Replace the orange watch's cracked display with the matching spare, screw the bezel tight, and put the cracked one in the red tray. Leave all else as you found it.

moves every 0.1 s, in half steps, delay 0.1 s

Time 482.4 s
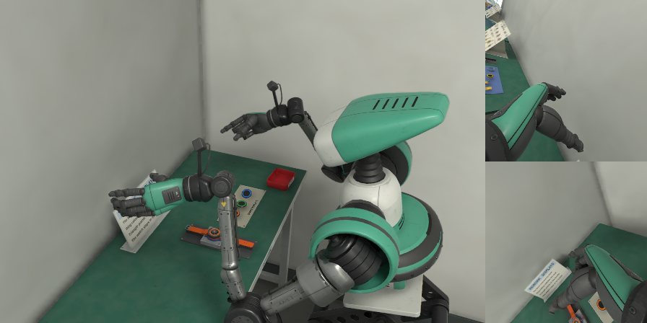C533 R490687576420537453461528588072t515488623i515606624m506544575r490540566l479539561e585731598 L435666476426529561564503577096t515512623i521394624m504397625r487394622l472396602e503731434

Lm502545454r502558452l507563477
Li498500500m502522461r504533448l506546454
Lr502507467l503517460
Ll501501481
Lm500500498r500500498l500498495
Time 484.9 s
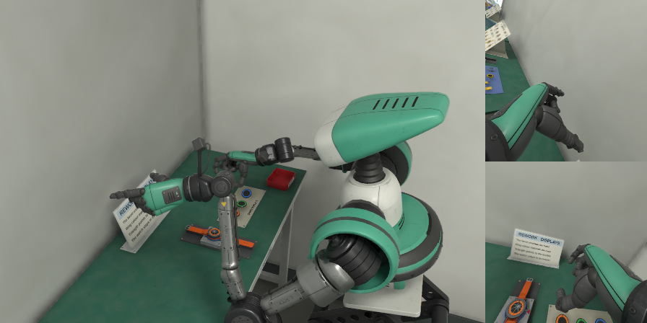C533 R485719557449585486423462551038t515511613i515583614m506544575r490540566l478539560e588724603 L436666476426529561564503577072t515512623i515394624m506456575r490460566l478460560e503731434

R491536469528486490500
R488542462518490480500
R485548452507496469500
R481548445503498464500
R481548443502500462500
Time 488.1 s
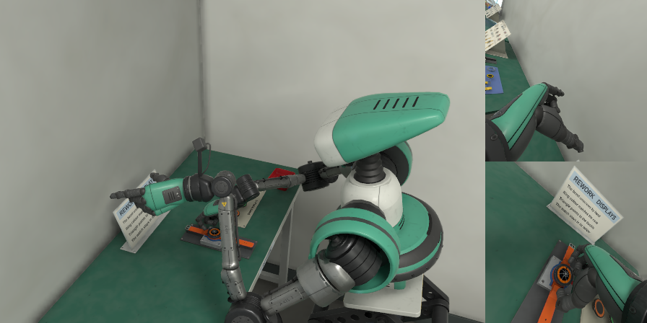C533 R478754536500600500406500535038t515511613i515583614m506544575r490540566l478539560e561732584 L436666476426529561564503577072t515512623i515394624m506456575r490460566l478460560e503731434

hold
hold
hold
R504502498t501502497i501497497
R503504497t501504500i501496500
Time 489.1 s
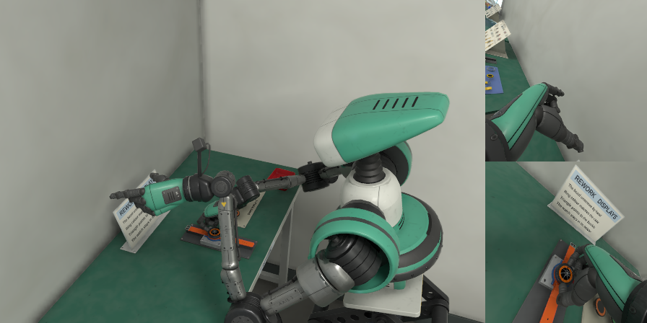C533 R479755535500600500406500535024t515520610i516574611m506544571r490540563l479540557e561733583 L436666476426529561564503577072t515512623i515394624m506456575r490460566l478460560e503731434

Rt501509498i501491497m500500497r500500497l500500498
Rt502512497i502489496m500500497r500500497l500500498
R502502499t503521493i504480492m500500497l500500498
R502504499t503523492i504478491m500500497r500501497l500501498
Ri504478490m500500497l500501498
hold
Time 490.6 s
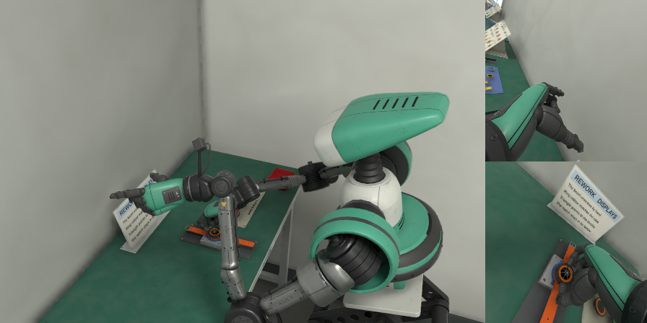C533 R479755535500600500406500534024t516520610i517573610m506545563r490542556l478542551e562733584 L436666476426529561564503577072t515512623i515394624m506456575r490460566l478460560e503731434

R499502498500470500500
R499502498500464500500
R499502498498458501500
R500502496498452501500
R500502494498446501500t498524490i504478488r500501500
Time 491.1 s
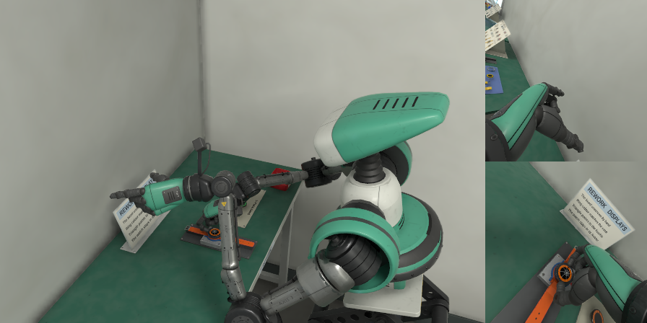C533 R479755536500600500400500510024t520520610i516573610m506545563r490542556l478542551e565731588 L436666476426529561564503577072t515512623i515394624m506456575r490460566l478460560e503731434

R501502491500440500500t498526487i505476485
R500502489500434500500
R500502489498428501500
R501500491498426501500
R501500493498428501500
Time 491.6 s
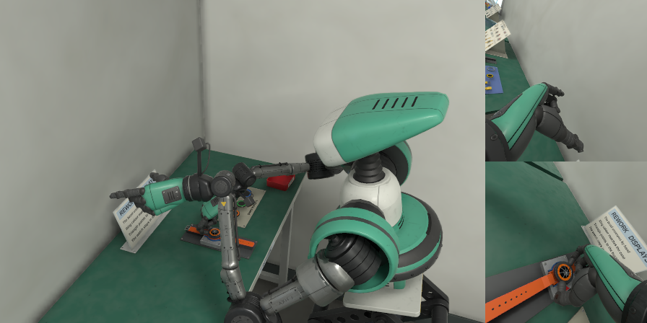C533 R478756536500600500408500460024t518521608i516574609m506545563r490543556l478542551e568727594 L435666476426529561564503577072t515512623i515394624m506456575r490460566l478460560e503731434

R501500493500430500500
R502500495500430500500
R502500495498430501500
R504500494498436501500
R505500496498446501500
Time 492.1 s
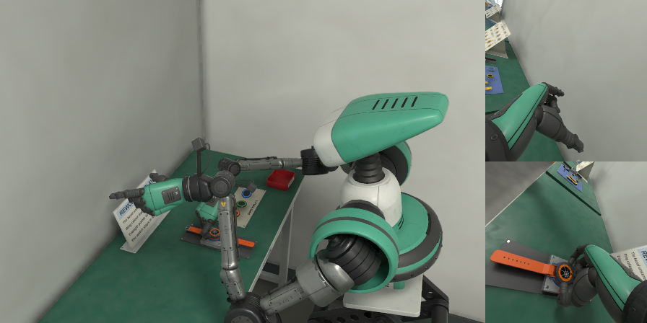C533 R478756535500600500448500414024t515521608i516574609m506545563r490543556l478542551e562723593 L435666476426529561564503577072t515512623i515394624m506456575r490460566l478460560e503731434

R505500496500456500500
R506500498500466500500
R506500498500478500500
hold
hold
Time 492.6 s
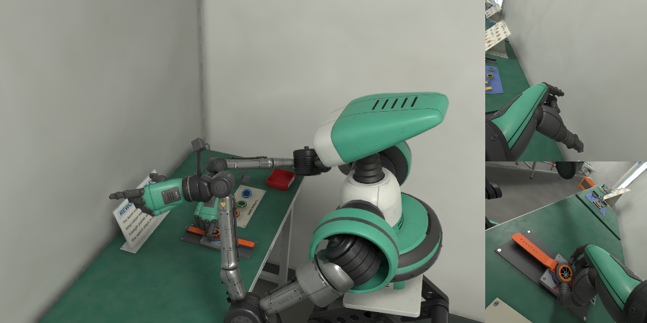C533 R478756535500600500480500402024t514521608i516574609m506545563r490543556l478542551e556721589 L435666476426529561564503577072t515512623i515394624m506456575r490460566l478460560e503731434

Rt506525489
hold
Rt503513496i502486495
R506496500501502502500t499500500i500499500
R506496500501506502500t500499500i500501500
R504494500500508500500t500498500i500502500
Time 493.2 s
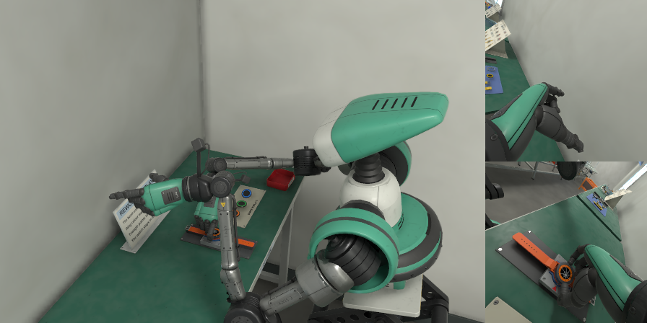C533 R478755535500600500480500402025t513520608i516575609m506545563r490543556l478542551e555721589 L435666476426529561564503577072t515512623i515394624m506456575r490460566l478460560e503731434

R502494499498516501500t500498500i500502500
R500494500498530501500t500497500i500502500e520498518
R500496500500548500500t500494502i499505502m500499504r500498503l501498502
R501496502502566499500t501495501i499503501m500500506r500499503l501497503
R503500501500582500500t502497501m500500506r500498506l500498505
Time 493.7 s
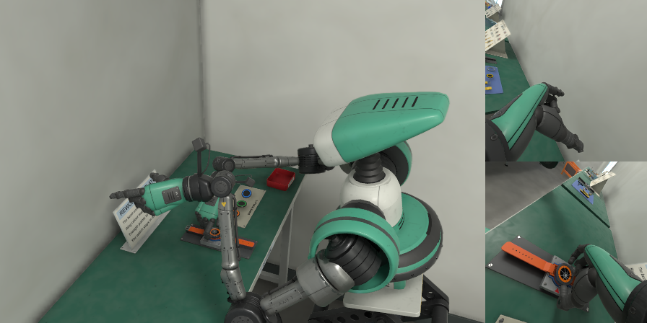C533 R478754535500600500455500411033t513515609i515580610m506544565r490542558l479540552e560721592 L435666476426529561564503577072t515512623i515394624m506456575r490460566l478460560e503731434

R502500499500594500500m500500506r500500504
R502500499500600500500m500499505r500499503l500499503
R502498499500602500500m500499504r500500502l501500502
R502500499500604500500r500500502l501500502
R499498498502604499500r500500502
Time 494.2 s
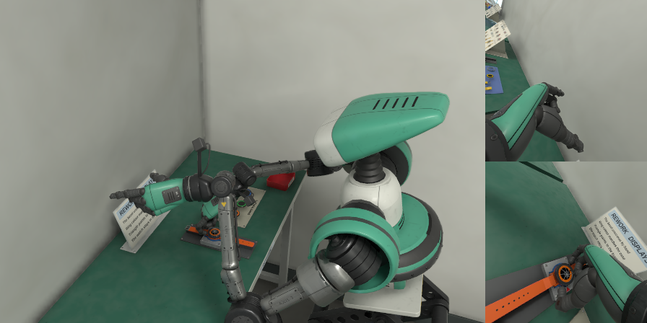C533 R479754535500600499403500475034t515513609i515580610m506543574r490541563l479539558e567725595 L435666476426529561564503577072t515512623i515394624m506456575r490460566l478460560e503731434

R501500497502604499500r500500502l500500502
R502500499502604499500
R502500499502592499500r500499501
R502500499504572498500
R502500499503556497500
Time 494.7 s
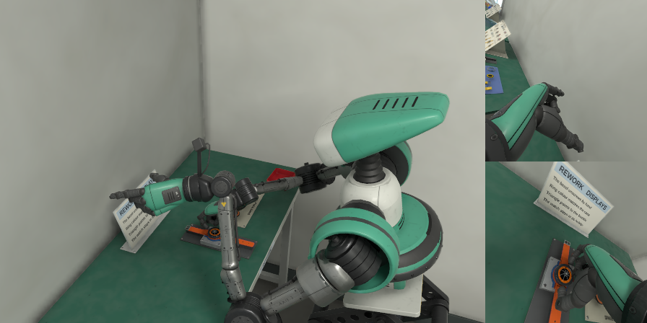C533 R479754535499600499418500557034t515513609i515580610m506543574r490540566l479539560e558732581 L435666476426529561564503577072t515512623i515394624m506456575r490460566l478460560e503731434

R501500497501550497500e465492467
R500500494499548498500e443430513
R499500498500550500500e427378539
R499498507502552499500e432366528
R502498506501552497500e444388501
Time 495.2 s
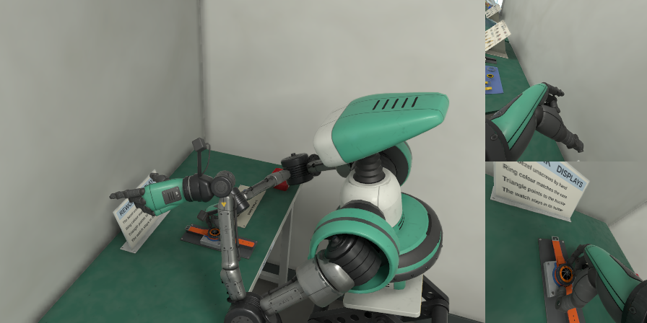C533 R479755534499600500451499587034t515513609i515580610m506543574r490540566l479539560e546721578 L435666476426529561564503577072t515512623i515394624m506456575r490460566l478460560e503731434

R503496501499556498500e452406483
R502496499499566498500e457416468
R500496500499568498500e462432461
R498498501499556498500e473454466
R500502500500538500500e487476479
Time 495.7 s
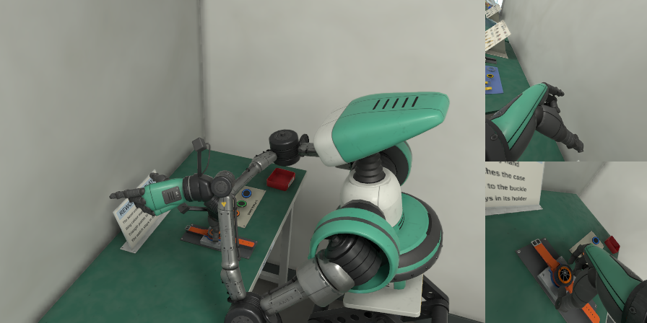C533 R479754535500600501502499600034t515513609i515580610m506543574r490540566l479539560e534697574 L435666476426529561564503577072t515512623i515394624m506456575r490460566l478460560e503731434

R500500500498518501500
hold
R502500499
hold
Rt501504497i501495497
R501504497t501505497
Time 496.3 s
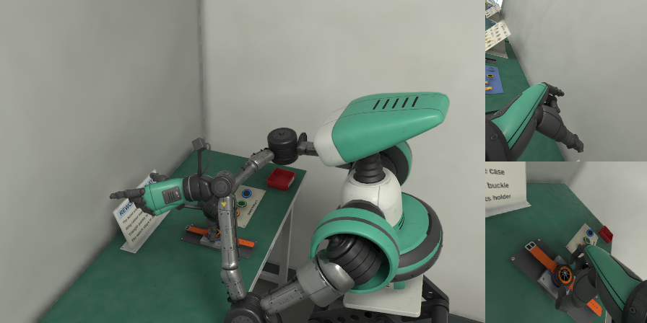C533 R479755535500600500514500599034t515513609i515580610m506543574r490540566l479539560e532695571 L435666476426529561564503577072t515512623i515394624m506456575r490460566l478460560e503731434

R502506495t501505498i501496498
Rt501505499i501495500
R500502500502494499500t501505500i500499500
R500500500500480500500t500502500
R500500500500462500500i500498499l500500499
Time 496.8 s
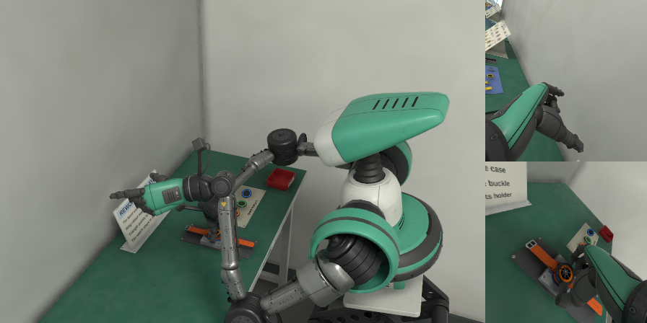C533 R479755534500600500513500599025t517520607i516575608m506543574r490540566l479539560e532695570 L436666476426529561564503577072t515512623i515394624m506456575r490460566l478460560e503731434

R501500502500444500500t500502499i501495499m500500498r500501498l500501498
R501502502500430500500m500500497r500500497l501500497
R501500502500418500500m500500497r500500497l501500497
R499500503500412500500t499503499m500500497r500500497l501500498
R499500503500410500500t499504499i501495499m500500497r500500497l500501498
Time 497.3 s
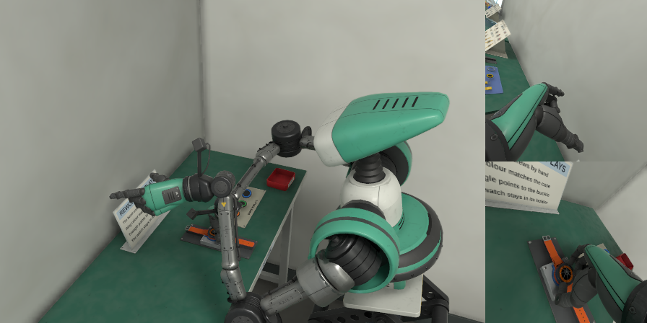C533 R479755535500600500462500593025t517519606i516575607m506543571r490540563l479539557e536691580 L436666476426529561564503577072t515512623i515394624m506456575r490460566l478460560e503731434

R499500503500410500500t499505499m500500497r500500497l500501498
R501500502500410500500t500506499i501494499m500500497l500500498
R499500503500410500500m500500497r500501497l500501498
R498502501500410500500
R498502501500410500500i501493498m500500497l500501498
